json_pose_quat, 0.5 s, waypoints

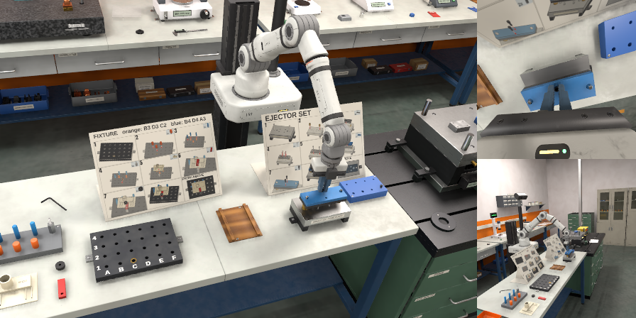R 676 48 121, 0 0 -100, 18 98 0, 9. Base. Camera 1645 -670 1150, -72 29 -63, 32 95 8
{"arm": {"position": [0.676, 0.048, 0.121], "rotation": [0.000, 0.092, 0.996, -0.001], "gripper": 0.009}, "base": [0.000, 0.000, 0.000]}

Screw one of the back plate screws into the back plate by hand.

{"arm": {"position": [0.675, 0.047, 0.121], "rotation": [0.002, 0.577, 0.817, -0.002], "gripper": 0.006}, "base": [0.000, 0.000, 0.001]}
